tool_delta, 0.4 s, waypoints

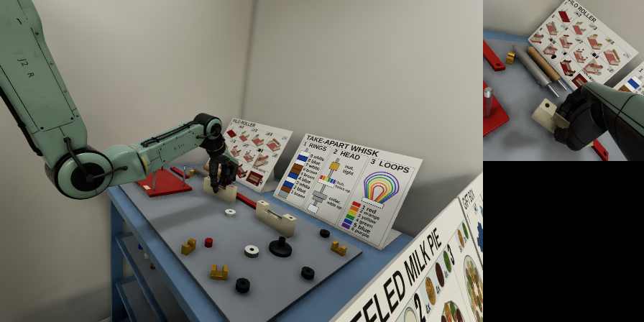R -41 321 831, 0 100 0, 54 0 84, 18, tips 20 38 148, 31 75 149, 8 75 150, -13 51 68. Base. Camera 370, 3 25 97, 99 -13 0

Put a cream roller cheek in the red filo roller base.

R501500498500501501485t502524492i498490496m499488495r500500500 B500500500
